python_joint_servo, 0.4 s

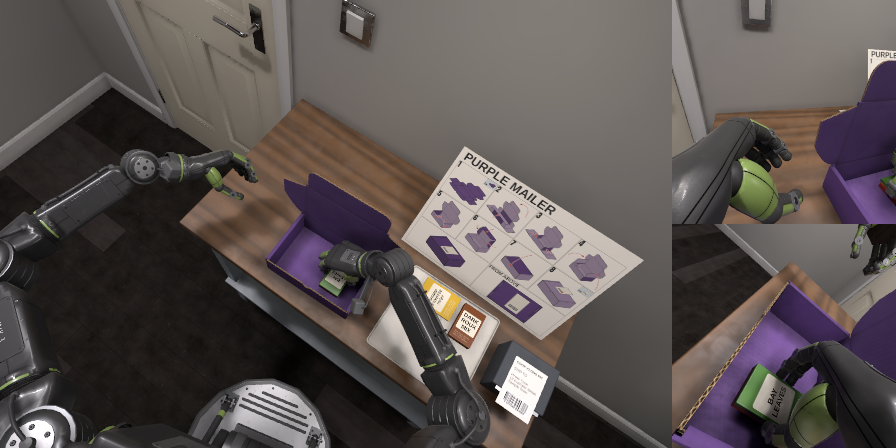R joints 61 30 -61 85 83 -69 -33, 516 -56 881, 0 0 -100, 21 98 0, 50, tips 15 13 124, 24 78 126, 7 77 125, -10 43 56, -22 42 51. L joints 80 58 -83 81 126 -37 3, 595 215 1008, -3 -70 -71, -97 19 -15, 34, tips 15 -22 124, 21 -72 125, 4 -71 125, -12 -72 121, -27 -74 110. Torso joints 403. Base. Camera 219 -92 1810, 41 9 -91, 35 -93 7
right.servo_j([1.071, 0.516, -1.066, 1.485, 1.449, -1.199, -0.575])
right.gripper.move(0.050)
right.move_thumb(0.015, 0.013, 0.124)
right.move_index(0.024, 0.078, 0.126)
right.move_middle(0.007, 0.077, 0.125)
right.move_ring(-0.010, 0.043, 0.056)
right.move_little(-0.022, 0.042, 0.051)
left.servo_j([1.403, 1.011, -1.443, 1.420, 2.203, -0.652, 0.047])
left.gripper.move(0.034)
left.move_thumb(0.015, -0.022, 0.124)
left.move_index(0.021, -0.072, 0.125)
left.move_middle(0.004, -0.071, 0.125)
left.move_ring(-0.012, -0.072, 0.121)
left.move_little(-0.027, -0.074, 0.110)
torso.move(0.403)
base.move(0.000, 0.000, 0.000)

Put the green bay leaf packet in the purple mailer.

right.servo_j([1.071, 0.515, -1.067, 1.485, 1.448, -1.199, -0.574])
right.gripper.move(0.060)
right.move_thumb(0.015, 0.006, 0.124)
right.move_index(0.024, 0.086, 0.126)
right.move_middle(0.007, 0.085, 0.125)
right.move_ring(-0.010, 0.043, 0.057)
left.servo_j([1.404, 1.011, -1.444, 1.424, 2.201, -0.649, 0.051])
left.move_little(-0.028, -0.074, 0.110)
